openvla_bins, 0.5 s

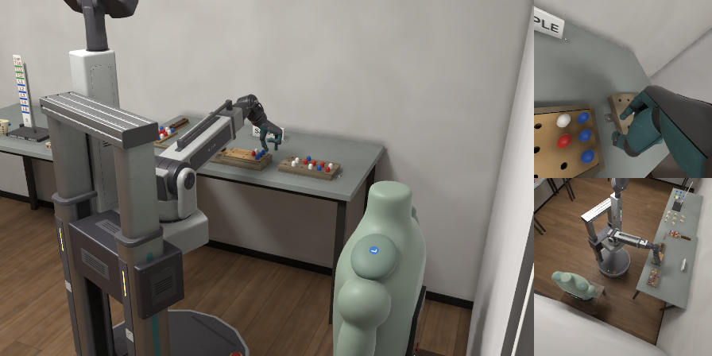R 18 -123 2308, -2 92 40, 93 -13 35, 8, tips 14 29 122, 15 69 123, 7 34 79, -8 30 71, -18 31 63. Base. Camera 1673, 2 -92 -40

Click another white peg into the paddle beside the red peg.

191 150 104 128 128 128 28 128 128 128 128 128 128 127 129 133 128 129 133 128 128 131 128 128 128
